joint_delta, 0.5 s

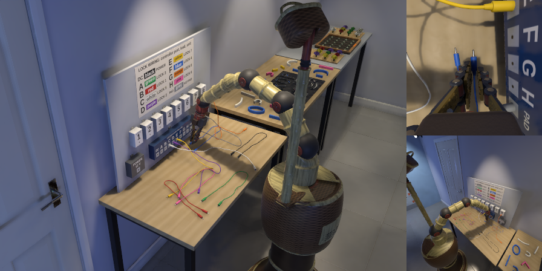R joints -1 41 26 65 14 39 -112, 784 49 62, 16 15 -98, 96 20 18, 10. Torso joints 239. Base. Camera -832 1452 1453, 62 -57 -54, -67 -74 1

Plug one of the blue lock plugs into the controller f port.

R475422482555424539901490 B500500500
